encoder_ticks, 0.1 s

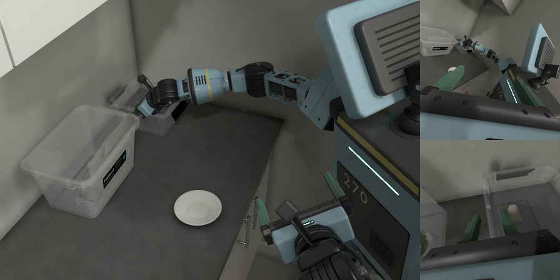R joints 38 76 -31 63 -137 44 43, 455 -824 107, 46 -60 -65, -72 -68 12, 42. L joints 90 31 -30 87 -44 86 -12, 405 107 537, -32 -93 -19, -90 24 36, 110. Torso joints 504. Camera 749 538 1097, -31 -71 -64, -91 40 -1
2478,2911,1700,2769,490,2552,2535,42,3077,2395,1709,3043,1547,3021,1912,110,504

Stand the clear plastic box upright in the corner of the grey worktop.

2478,2912,1700,2770,489,2551,2536,42,3077,2395,1709,3043,1547,3021,1913,110,504
